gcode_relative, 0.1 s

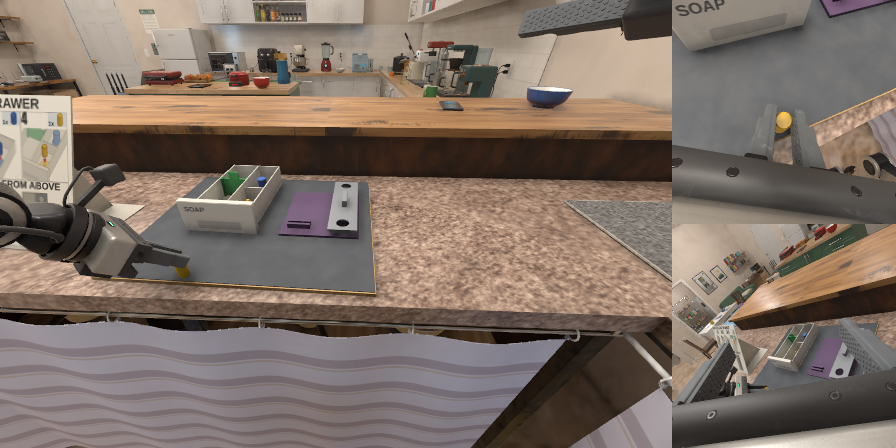R 428 -59 383, 64 76 -12, 68 -64 -36, 110. L 384 353 51, 60 -28 -75, -42 -91 0, 17. Camera 126 19 344, 80 18 -57, 22 -98 0

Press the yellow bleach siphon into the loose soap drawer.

T2 G91 G1 X0.0 Y0.0 Z4.2 A0.0 B0.0 C0.0 S0.0
